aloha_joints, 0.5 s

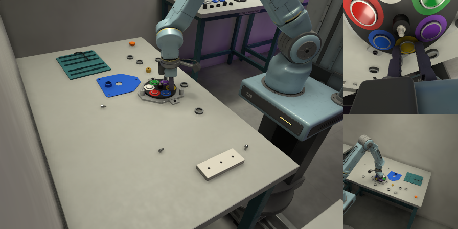R joints 26 38 5 113 -15 40 2, 479 -170 32, -8 5 -100, -50 -87 0, 23. Torso joints 530. Base. Camera 924 502 543, -44 -65 -62, -85 52 6
[0.461, 0.663, 0.094, 1.975, -0.258, 0.696, 0.027, 0.32, 0.530, 0.000, 0.000, 0.000]

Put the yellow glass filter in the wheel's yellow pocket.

[0.459, 0.665, 0.092, 1.975, -0.258, 0.693, 0.029, 0.53, 0.530, 0.000, 0.000, 0.000]
